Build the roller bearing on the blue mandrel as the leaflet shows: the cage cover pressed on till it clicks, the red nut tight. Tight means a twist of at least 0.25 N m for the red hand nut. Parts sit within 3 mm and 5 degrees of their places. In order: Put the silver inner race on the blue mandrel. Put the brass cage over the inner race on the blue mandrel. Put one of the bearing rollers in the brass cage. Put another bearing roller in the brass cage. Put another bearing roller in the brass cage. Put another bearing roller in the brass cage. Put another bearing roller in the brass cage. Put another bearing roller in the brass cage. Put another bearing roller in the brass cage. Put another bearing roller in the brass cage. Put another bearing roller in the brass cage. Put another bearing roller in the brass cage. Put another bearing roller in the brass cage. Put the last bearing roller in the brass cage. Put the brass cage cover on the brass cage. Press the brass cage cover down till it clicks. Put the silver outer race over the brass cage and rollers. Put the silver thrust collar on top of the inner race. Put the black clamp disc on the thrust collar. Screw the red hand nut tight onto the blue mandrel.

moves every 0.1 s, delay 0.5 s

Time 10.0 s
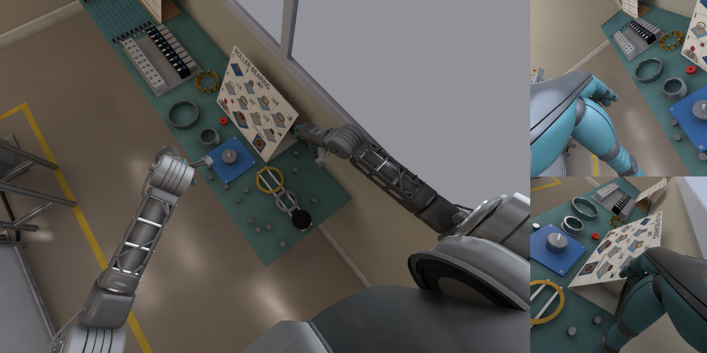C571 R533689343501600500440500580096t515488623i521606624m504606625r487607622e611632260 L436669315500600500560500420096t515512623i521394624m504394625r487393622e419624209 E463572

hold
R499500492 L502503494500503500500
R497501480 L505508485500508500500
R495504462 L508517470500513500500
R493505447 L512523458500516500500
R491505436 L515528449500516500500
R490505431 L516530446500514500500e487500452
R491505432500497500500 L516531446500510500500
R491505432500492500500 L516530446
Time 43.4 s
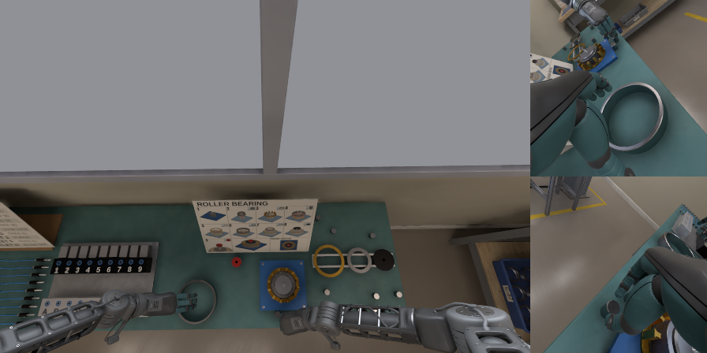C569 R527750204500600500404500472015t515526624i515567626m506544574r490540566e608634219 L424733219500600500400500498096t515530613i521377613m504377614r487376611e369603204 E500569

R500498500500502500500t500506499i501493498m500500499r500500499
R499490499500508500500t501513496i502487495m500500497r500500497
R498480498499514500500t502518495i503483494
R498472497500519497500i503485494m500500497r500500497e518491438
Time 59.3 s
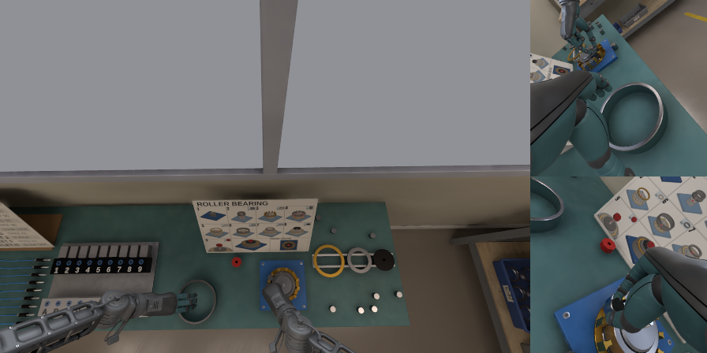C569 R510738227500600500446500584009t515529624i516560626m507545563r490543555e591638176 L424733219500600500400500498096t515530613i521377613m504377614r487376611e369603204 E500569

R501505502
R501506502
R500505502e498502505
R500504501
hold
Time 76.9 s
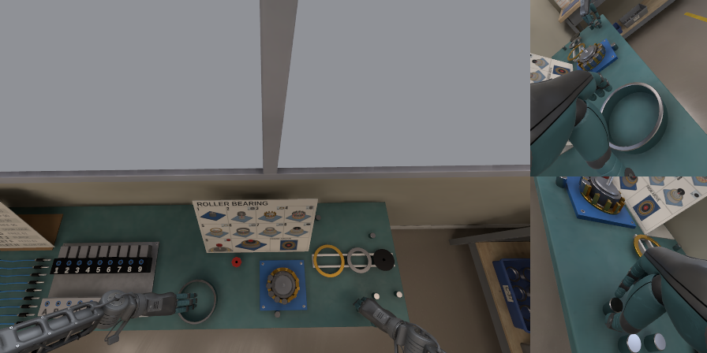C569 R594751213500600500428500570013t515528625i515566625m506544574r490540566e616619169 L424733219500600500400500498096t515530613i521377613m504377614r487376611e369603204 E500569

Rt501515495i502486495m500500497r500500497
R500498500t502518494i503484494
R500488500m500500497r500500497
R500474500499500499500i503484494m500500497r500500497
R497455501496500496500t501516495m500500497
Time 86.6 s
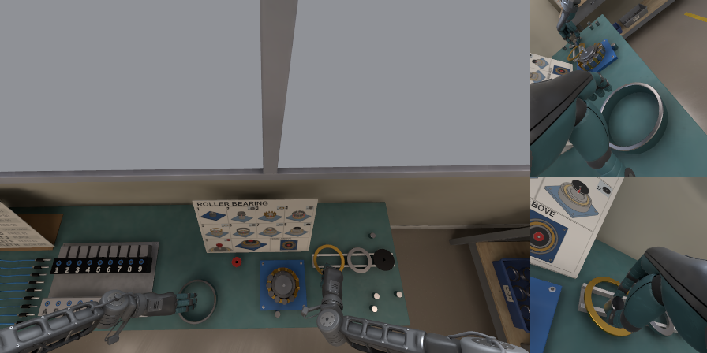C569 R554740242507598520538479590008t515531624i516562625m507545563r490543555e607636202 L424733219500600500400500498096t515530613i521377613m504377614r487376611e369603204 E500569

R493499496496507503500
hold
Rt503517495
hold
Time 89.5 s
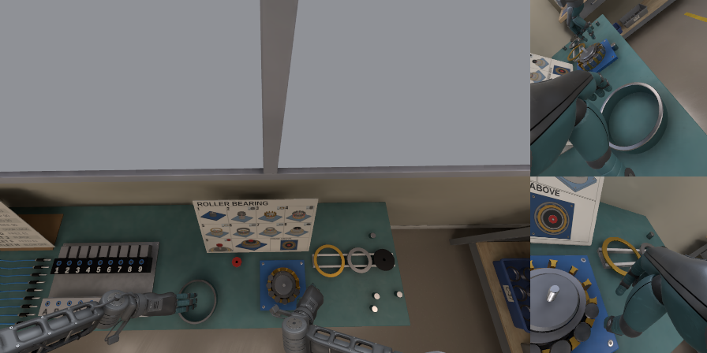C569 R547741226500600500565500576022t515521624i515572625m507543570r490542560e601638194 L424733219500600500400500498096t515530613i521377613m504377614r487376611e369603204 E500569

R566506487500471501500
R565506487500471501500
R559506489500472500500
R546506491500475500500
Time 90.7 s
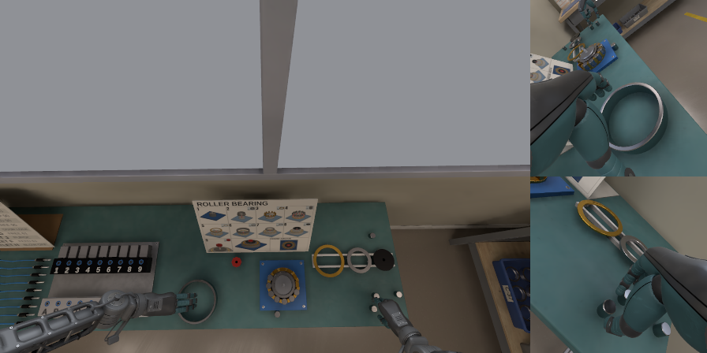C569 R607747214500600500472500596022t515521624i516572625m507543574r490540566e632613201 L424733219500600500400500498096t515530613i521377613m504377614r487376611e369603204 E500569

R496511499i500496500
R498509499t500504500i500496500
R500506500i500496500
Rt500503500i500496500
Rt500504500i500496500
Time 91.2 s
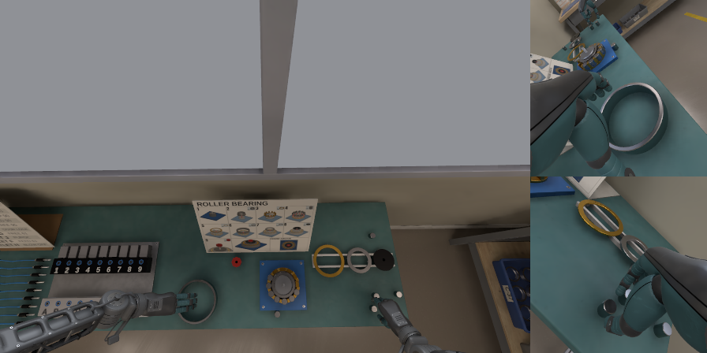C569 R606749214500600500472500596017t515524624i516570625m507543574r490540566e631614201 L424733219500600500400500498096t515530613i521377613m504377614r487376611e369603204 E500569

Ri500496500
Rt500504500i500495500
Rt500504499i500495499
Rt501511497i502489496m500500497r500500497
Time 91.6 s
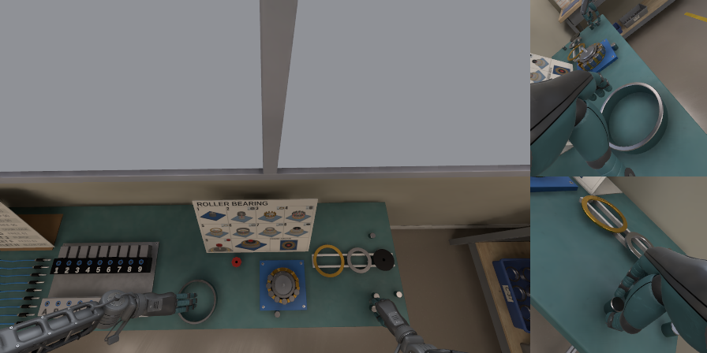C569 R606752213500600500473500596012t515528624i516565625m507543574r490540566e629617201 L424733219500600500400500498096t515530613i521377613m504377614r487376611e369603204 E500569

R499499500t501517495i502484494
R491495503500501500500m500500497r500500497
R481491506500503500500t501518494i502484494m500500497r500500497e504495503
R464489511500505500500i503484495m500500497e502498503
R449489516500505500500m500500497r500500497e498503502
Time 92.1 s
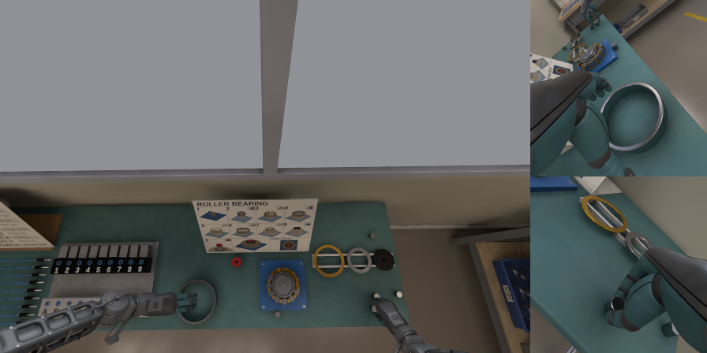C569 R606752213500600500473500596008t515530624i515562625m507543573r490540565e629617201 L424733219500600500400500498096t515530613i521377613m504377614r487376611e369603204 E500569

R439490518500505500500e493508501
R437490520500505500500t502516495i502483494m500500497r500501497e489513502
R437490520500505500500e486516503
R437490520500505500500m500500497r500501498
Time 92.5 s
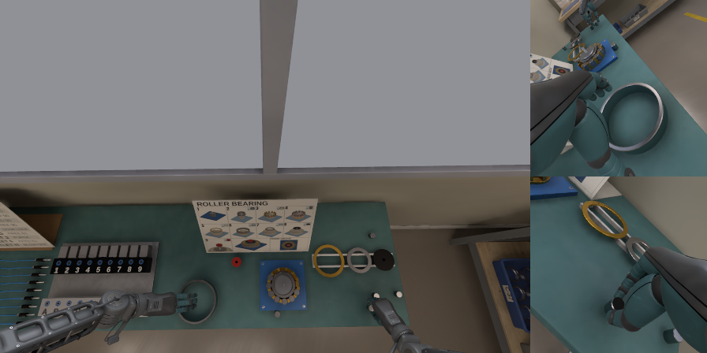C569 R599749216500600500476500597007t515531624i515562625m507543569r490541561e630615202 L424733219500600500400500498096t515530613i521377613m504377614r487376611e369603204 E500569

R437490519500505500500
R438490520500505500500m500501498r500501498
R439490520500505500500
R444491518500505500500
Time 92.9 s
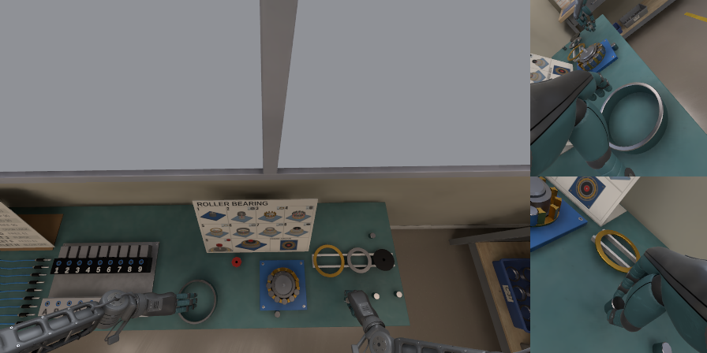C569 R574745223500600500483500599007t515531624i515563625m507544566r490541558e627620202 L424733219500600500400500498096t515530613i521377613m504377614r487376611e369603204 E500569

R456492513500505500500e475519506
R471495509500504500500
R486497505
hold
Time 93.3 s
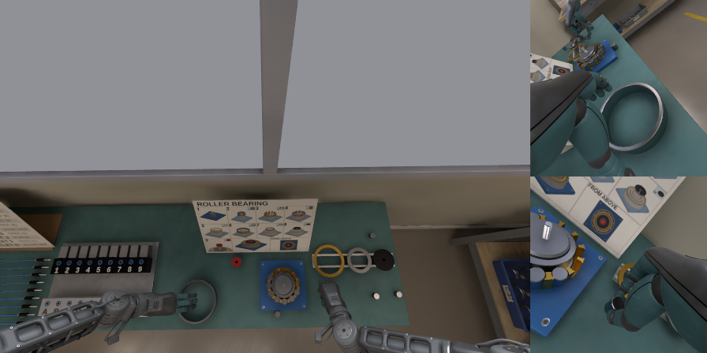C569 R549741231500600500490500599007t515531624i515563625m507544563r490542556e617629203 L424733219500600500400500498096t515530613i521377613m504377614r487376611e369603204 E500569

hold
hold
hold
R498502498
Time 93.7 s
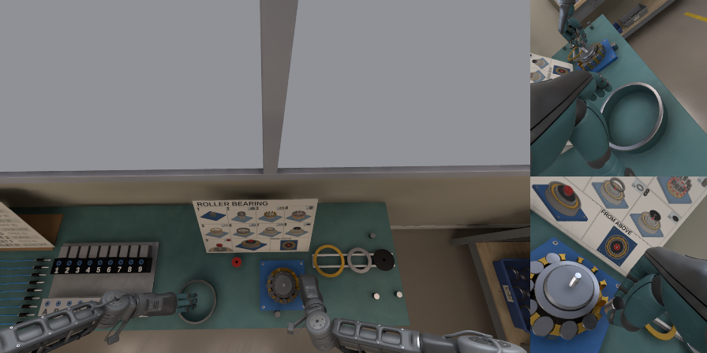C569 R536738235500600500495500600007t515531624i515563625m507545563r490543556e609635205 L424733219500600500400500498096t515530613i521377613m504377614r487376611e369603204 E500569

R497503497
R496505498
R498505500
R498506501
R497505501
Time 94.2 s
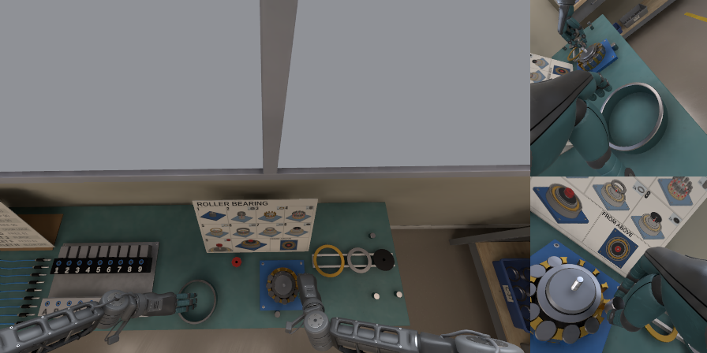C569 R536739235500600500495500600007t515531624i515563625m507545563r490543556e609635205 L424733219500600500400500498096t515530613i521377613m504377614r487376611e369603204 E500569

R498505501
R499504500
hold
hold
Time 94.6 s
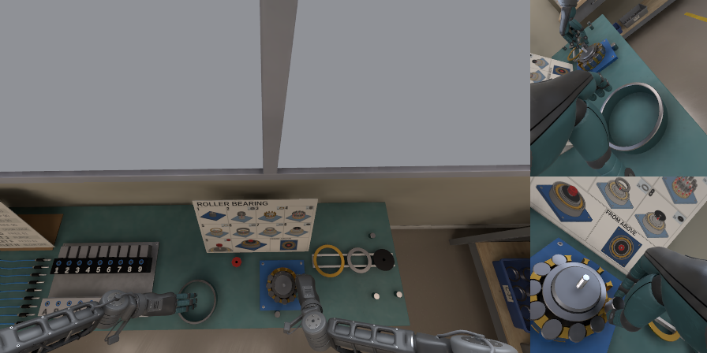C569 R534741235500600500495500600007t515531624i515563625m507545563r490543556e607636205 L424733219500600500400500498096t515530613i521377613m504377614r487376611e369603204 E500569

hold
R500502500t501508498i501491498
R500503500t500499500i500499500
Rt500498500i500502500
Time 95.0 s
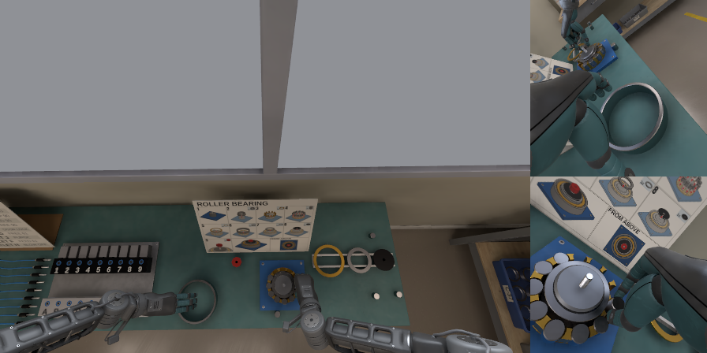C569 R534742235500600500495500600007t515531624i515563625m507545563r490543556e606637205 L424733219500600500400500498096t515530613i521377613m504377614r487376611e369603204 E500569

R502500499501500500500t500496500i500504500
R510495497506500500500t500491500i500510500m500500502r500499502
R522491495512499500500m500499505r500499505
R542492492514493501500i500505499m499500506r500497506
R558496490514486502500t501498500m499500506r500498506
R570500490511479502500m499500506r500499505e540468506
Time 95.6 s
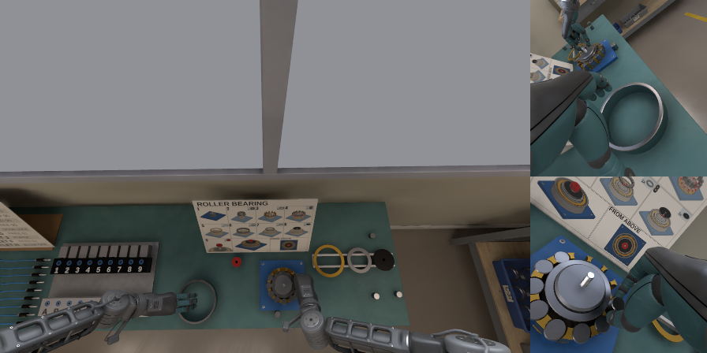C569 R534743235500600500495500600011t514529624i515564626m507544563r490543556e606637205 L424733219500600500400500498096t515530613i521377613m504377614r487376611e369603204 E500569

R571501489508475502500r500501504e537467512
R571501492505473502500m500500502e533468515
R571501491501472501500m500500501r500500501e528470515
R571502491498472499500e522472517
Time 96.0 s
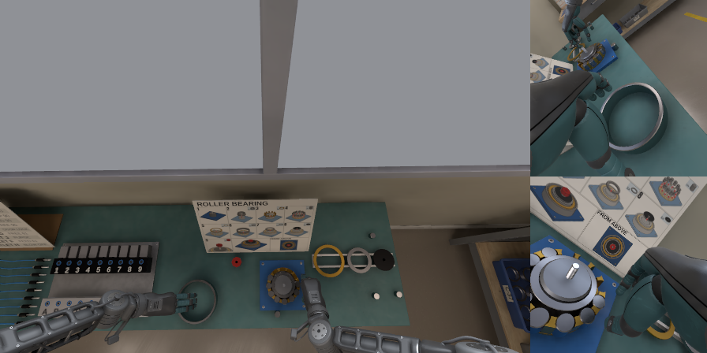C569 R545740233498599515489485598023t514521624i515573625m506544569r490540561e615631202 L424733219500600500400500498096t515530613i521377613m504377614r487376611e369603204 E500569

R570503493495473497500m500500501
R567506493493473495500
R561509493491473492500
R542513496490476489500
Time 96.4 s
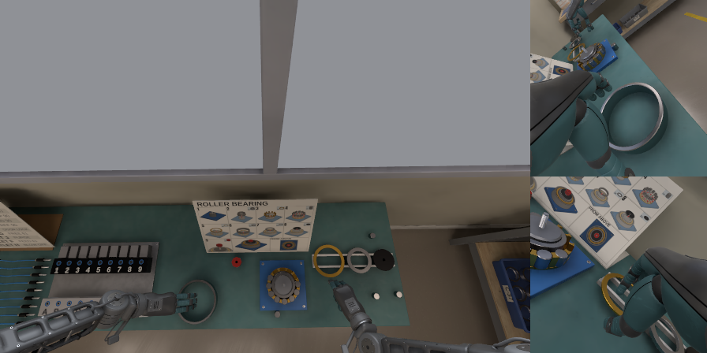C569 R573741230489597523458475587023t515521624i515573625m506544573r490541566e628618207 L424733219500600500400500498096t515530613i521377613m504377614r487376611e369603204 E500569

R522516499491480488500
R506512500494488492500
hold
hold
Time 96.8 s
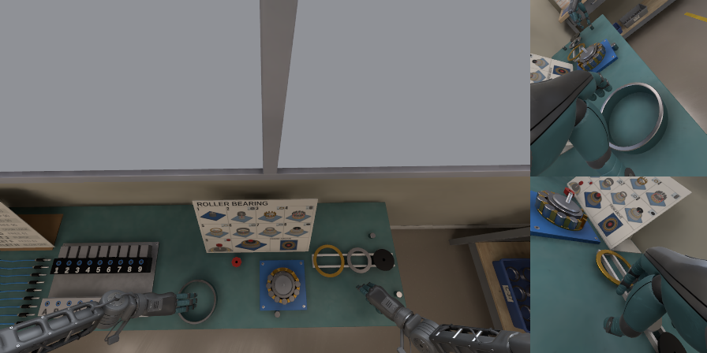C569 R601742226488599512427483567023t515521624i515573625m506543574r490540566e633611214 L424733219500600500400500498096t515530613i521377613m504377614r487376611e369603204 E500569

hold
hold
hold
R499505499t500505500i500497500
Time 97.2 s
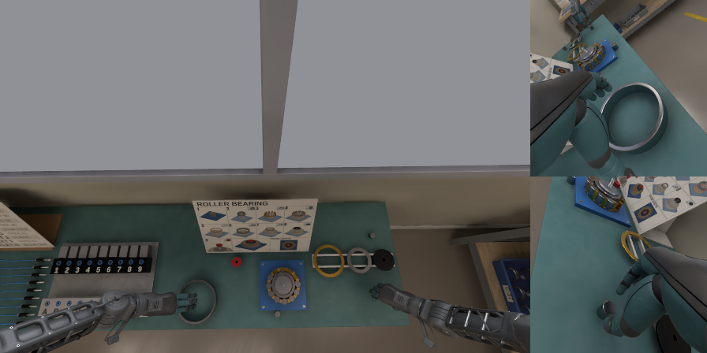C569 R610747225500600500413500549023t515521624i515573625m506543574r490540566e633611218 L424733219500600500400500498096t515530613i521377613m504377614r487376611e369603204 E500569

R498509498
R498511498i500497500
R499510499t500504500i500497500
Ri500497500
Rt500504500i500497500
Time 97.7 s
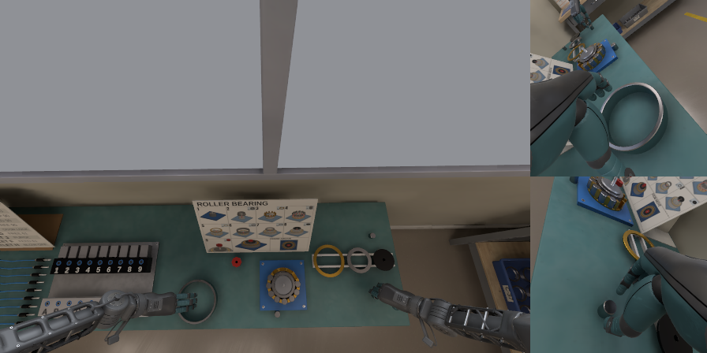C569 R610748225500600500413500549022t515521624i515573625m506543574r490540566e632611218 L424733219500600500400500498096t515530613i521377613m504377614r487376611e369603204 E500569

Rt500504500i500497500
Ri500497500
Rt499504500i499497500
Rt499504500i499502500
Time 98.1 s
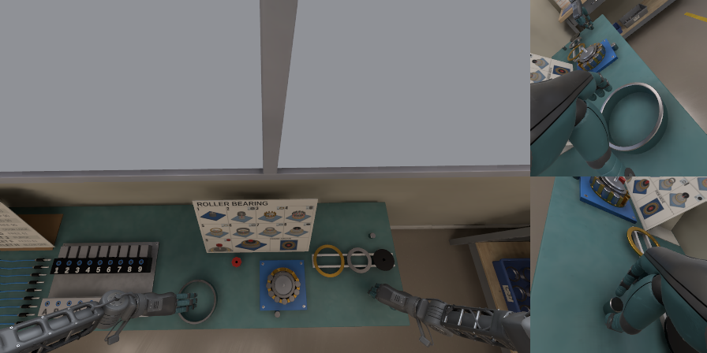C569 R610752224500600500413500549015t515527624i515569625m506543574r490540566e629615218 L424733219500600500400500498096t515530613i521377613m504377614r487376611e369603204 E500569

Rt500501500
R499500501t501505498i501495499
R490496503500501500500t501511496i502487497m500500497r500500497
R480491505500502499500t502515494i503482495
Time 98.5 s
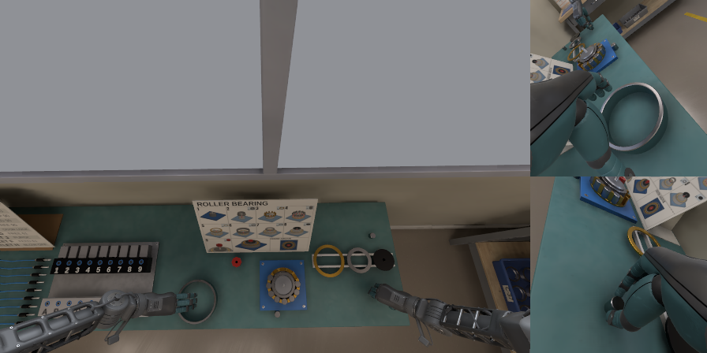C569 R610751224500600500413500549010t515531624i515566625m506543574r490540566e629615218 L424733219500600500400500498096t515530613i521377613m504377614r487376611e369603204 E500569

R468490508498502496500t501515495m500500497r500500497e509487501
R461492510496503492500i502485496m500500497r500500497e507490498
R457494512495503490500m500500497
R467495507495502492500m500500497r500500497
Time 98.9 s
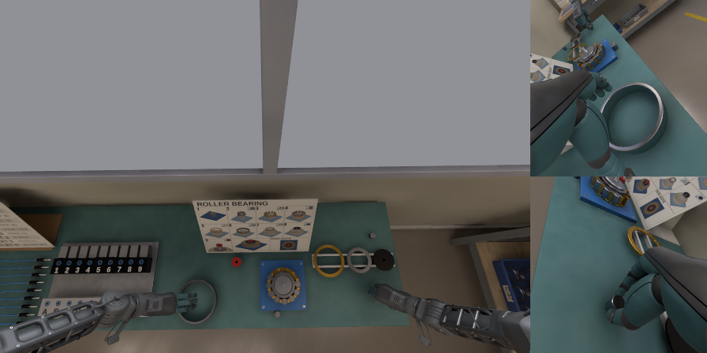C569 R609751224500600500413500549007t515533624i516566625m506543573r490540565e630615218 L424733219500600500400500498096t515530613i521377613m504377614r487376611e369603204 E500569

R480496503t502514495m500500497r500501497
R489498504499500498500
R490499504499501498500m500500497r500501498e499504488
R487498502498501498500e499504490
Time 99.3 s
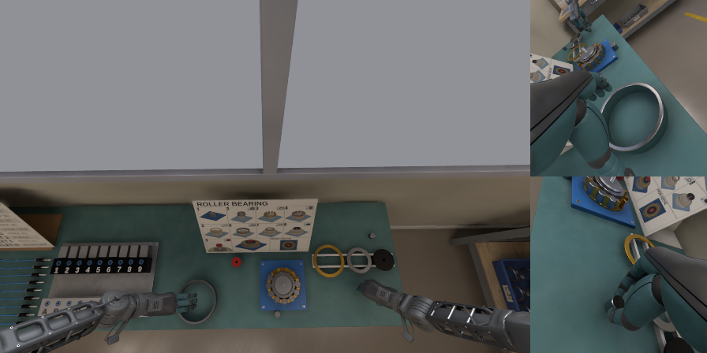C569 R595748228509599496415510552006t515534623i516565625m506544569r490540561e633611216 L424733219500600500400500498096t515530613i521377613m504377614r487376611e369603204 E500569

R485498502m500501497r500501498
R487498503499500499500
R490498505499500498500
R492498503499500497500
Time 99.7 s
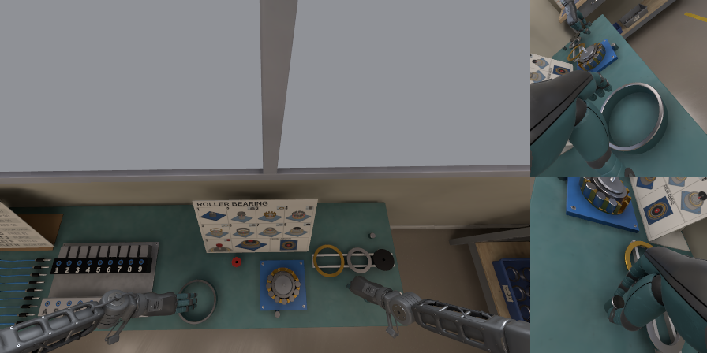C569 R588747230513599492416516553006t515534623i516565625m506544566r490541558e633612211 L424733219500600500400500498096t515530613i521377613m504377614r487376611e369603204 E500569

R491498502499500497500
R490499502499501498500
R489498503498501498500
R477497506498501497500
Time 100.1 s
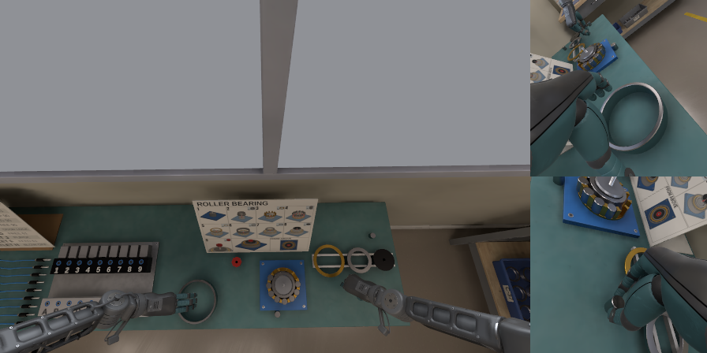C569 R583746231515598490417518553006t515534623i516565625m506545563r490542556e632612215 L424733219500600500400500498096t515530613i521377613m504377614r487376611e369603204 E500569

R456494513498502496500
R438491516499503498500
R433490516500503500500
R435490514503504504500
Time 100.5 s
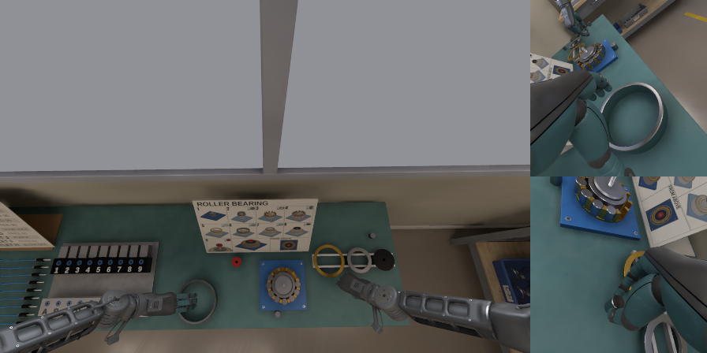C569 R579745231518598488418521553006t515534623i516565625m506545563r490542556e631612222 L424733219500600500400500498096t515530613i521377613m504377614r487376611e369603204 E500569

R436490515506504508500
R445491512508504512500
R460493508510503514500
R478496504509502511500t503514496r500501500
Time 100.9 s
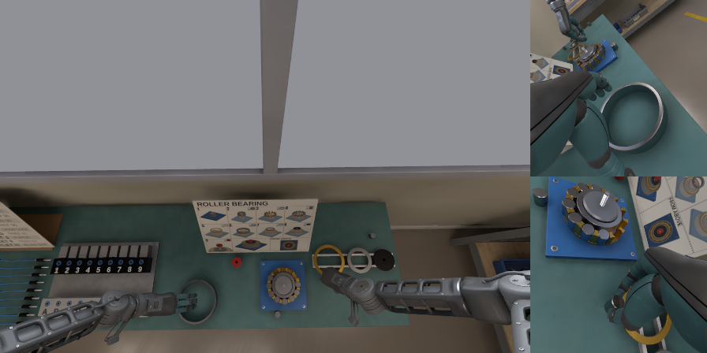C569 R558742237520597486421524556006t515534623i516565625m506545563r490542556e622616237 L424733219500600500400500498096t515530613i521377613m504377614r487376611e369603204 E500569

R492499501505501506500
hold
hold
hold
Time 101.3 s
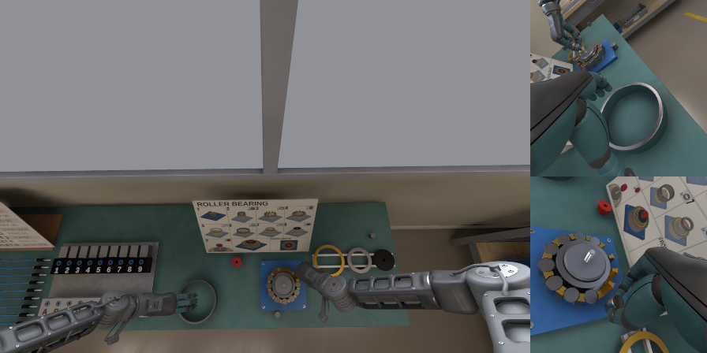C569 R536739242505600495421507561006t515534623i516565625m506545563r490542556e615623235 L424733219500600500400500498096t515530613i521377613m504377614r487376611e369603204 E500569

R500500497
R499501496
R499503495
R498505498
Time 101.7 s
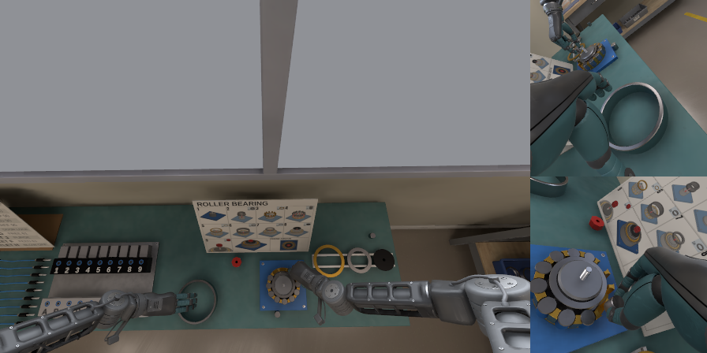C569 R533738242500600500422501562006t517534624i516565625m506545563r490543556e615625232 L424733219500600500400500498096t515530613i521377613m504377614r487376611e369603204 E500569

R498506500
R497506500
R498505500
R499504499
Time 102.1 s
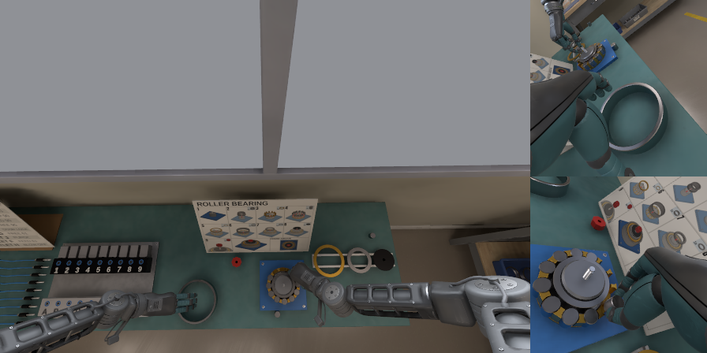C569 R533739241500600500422501562006t517534624i516565625m506545563r490543556e615625231 L424733219500600500400500498096t515530613i521377613m504377614r487376611e369603204 E500569

hold
hold
hold
R500501500t501507498i501492498
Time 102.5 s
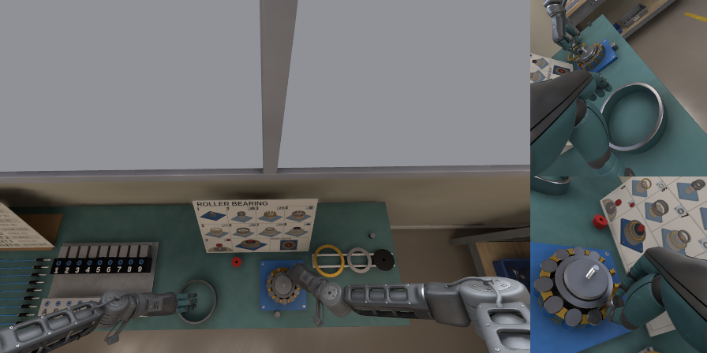C569 R532741241500600500422500562007t516534624i516565625m506545563r490543556e613627231 L424733219500600500400500498096t515530613i521377613m504377614r487376611e369603204 E500569

R500502500t500499500i500499500
R500502500t500498500i500502500
R501500500t500496500i500504500
R509495504500503500500t500490500i500508500m500499503r500499502
R520491509500507500500t499490500m500500506r500499505
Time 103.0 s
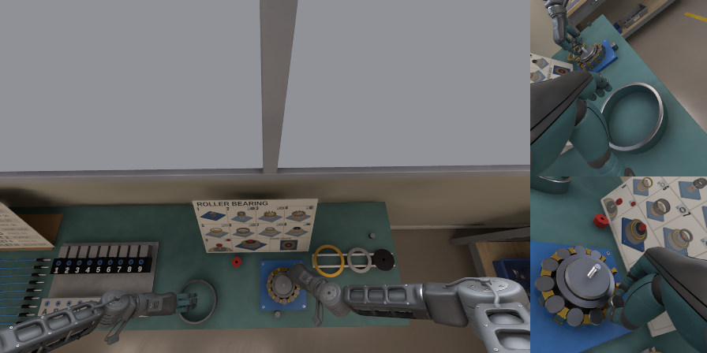C569 R532742241500600500422500562007t516534624i516565625m506545563r490543556e613627231 L424733219500600500400500498096t515530613i521377613m504377614r487376611e369603204 E500569

R538494518501510500500i499503500m500500506r500499505
R552500525501511500500m500500506r500499506
R562504530500512500500m500499505r500499505
R563504531500512501500m500500502r500499504
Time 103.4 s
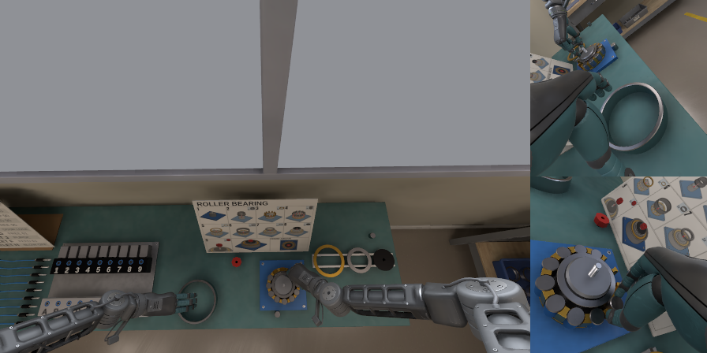C569 R533742241500600500422500562012t516530624i516568625m506545563r490543556e614627230 L424733219500600500400500498096t515530613i521377613m504377614r487376611e369603204 E500569

R564505530500512501500m500500502
R564505530500512500500m500500502
R563505531500512500500
R562505531501512500500
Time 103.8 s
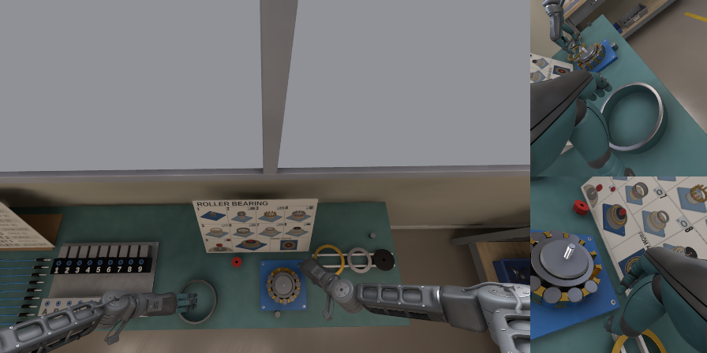C569 R549741249500600500431500572023t516521624i515573625m506544571r490541563e622620227 L424733219500600500400500498096t515530613i521377613m504377614r487376611e369603204 E500569

R563505529501512500500
R563505530500513500500
R562505530500513500500
R557505529500512500500
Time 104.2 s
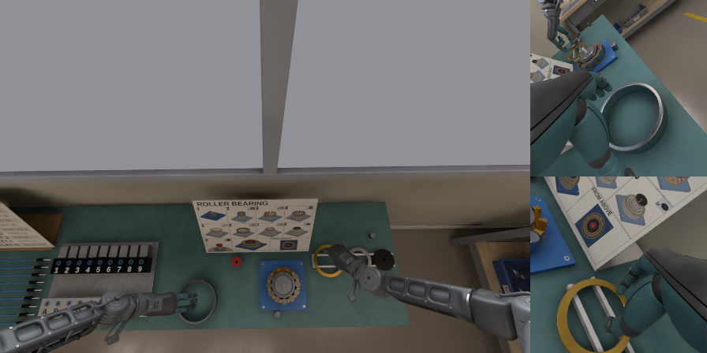C569 R574743261500600500444500583023t515521624i515573625m506543573r490540566e628616222 L424733219500600500400500498096t515530613i521377613m504377614r487376611e369603204 E500569

R544505522500510500500
R528505515500509500500
R513504506
R505503502
